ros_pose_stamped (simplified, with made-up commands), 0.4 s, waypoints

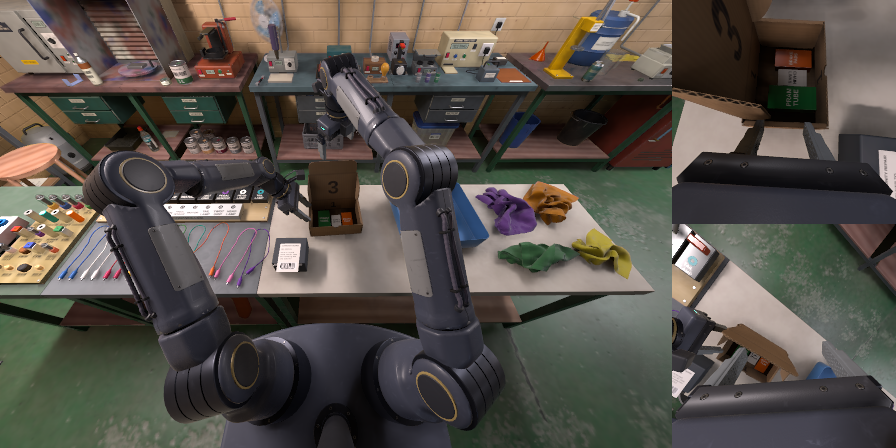R 656 -2 267, 24 2 -97, 68 -72 16, 108. L 550 104 68, 4 -52 -85, -100 -4 -2, 55. Base. Head 0 54. Camera 44 0 690, 59 0 -81, 0 -100 0
right_pose: {position: {x: 0.6562, y: -0.0020, z: 0.2670}, orientation: {x: 0.919, y: 0.376, z: 0.118, w: 0.036}}
right_gripper: {position: 0.1078}
left_pose: {position: {x: 0.5501, y: 0.1044, z: 0.0685}, orientation: {x: 0.693, y: -0.668, z: 0.203, w: 0.179}}
left_gripper: {position: 0.0555}
base: {forward: 0.0000, left: 0.0000, turn_left: 0.000}
head: {pan: 0.001, tilt: 0.943}

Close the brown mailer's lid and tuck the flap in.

right_pose: {position: {x: 0.6599, y: -0.0015, z: 0.2497}, orientation: {x: 0.919, y: 0.376, z: 0.117, w: 0.036}}
left_pose: {position: {x: 0.5472, y: 0.1065, z: 0.0519}, orientation: {x: 0.699, y: -0.667, z: 0.187, w: 0.176}}
left_gripper: {position: 0.0560}
base: {forward: 0.0001, left: 0.0001, turn_left: 0.000}
head: {pan: -0.001, tilt: 0.943}
